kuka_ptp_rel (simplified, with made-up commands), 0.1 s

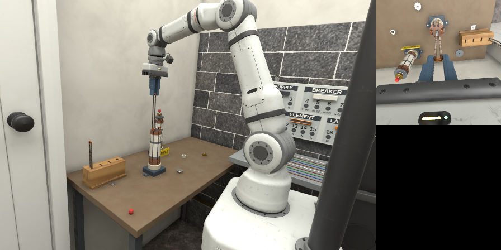R joints 17 19 84 1 77 -6, 573 -152 378, 1 1 -100, 19 98 1, 17. Torso joints 449. Base. Camera 42 585 450, 42 -88 -23, -89 -45 9

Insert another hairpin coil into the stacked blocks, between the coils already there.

PTP_REL {A1 0.00, A2 0.14, A3 1.03, A4 0.00, A5 -1.18, A6 -0.01}
GRIP(10.9)
